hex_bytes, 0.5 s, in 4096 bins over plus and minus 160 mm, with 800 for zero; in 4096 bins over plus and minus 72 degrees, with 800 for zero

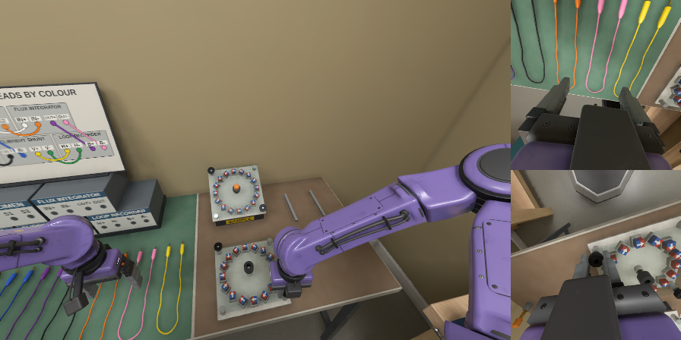R 84 591 222, 0 100 0, -100 0 -7, 26. L -347 531 209, 0 100 0, 98 0 20, 94. Base. Camera 654, 0 62 79, 100 0 0

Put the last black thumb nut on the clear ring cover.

8077FF834800800800FEF800800800800800800000800800800
